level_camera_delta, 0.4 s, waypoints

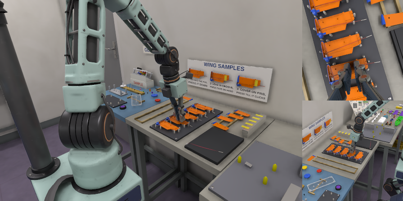R 99 389 740, 18 97 13, 64 -2 -77, 10. Base. Camera 423, -3 38 92, 100 7 0

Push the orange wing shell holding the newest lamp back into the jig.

R500498500500500500500 B500500500
